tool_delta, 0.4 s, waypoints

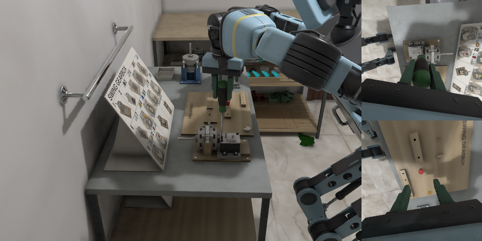R 168 595 1319, -1 100 0, -100 -1 7, 53. L 107 491 973, 1 100 0, -94 1 35, 31. Base. Camera 721, -2 51 86, 100 3 0

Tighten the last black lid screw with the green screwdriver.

L500500506500501561469 B500500500
